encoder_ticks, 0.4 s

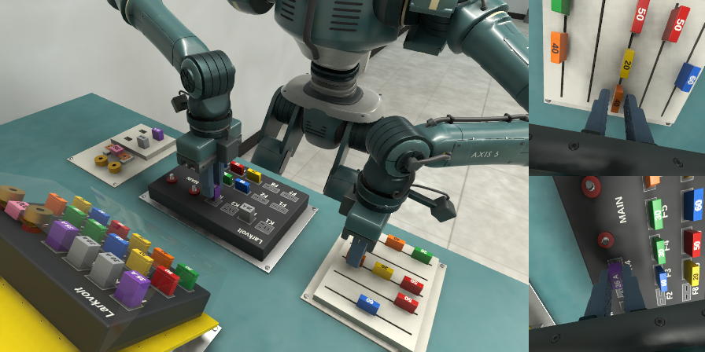R joints 89 12 -103 85 -89 77 -17, 463 -4 874, 0 0 -100, -100 0 0, 14. L joints 54 56 -65 108 70 -90 138, 422 265 841, 0 0 -100, 100 0 0, 20. Torso joints 384. Base. Camera 815 303 1265, -68 -39 -61, -54 84 7
3063,2189,874,3014,1030,2920,1850,14,2661,2684,1305,3279,2840,1022,3616,20,384,0,0,2048

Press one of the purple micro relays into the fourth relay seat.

3036,2177,860,2989,1013,2899,1842,0,2658,2678,1302,3265,2836,1028,3608,0,384,0,0,2048
